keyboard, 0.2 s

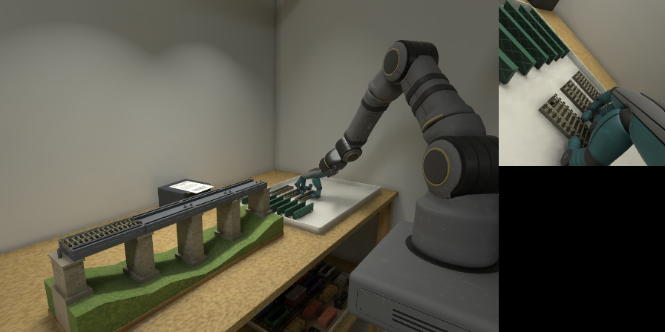R 191 333 976, -9 99 8, -75 -12 65, 15, tips 14 19 90, 14 58 91, 5 37 60. Base. Camera 1181, 0 23 97, 100 1 0

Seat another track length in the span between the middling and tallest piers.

> a5 r18 s4 x15 thumb 0 2 0 index 0 -2 0 middle 0 0 -1
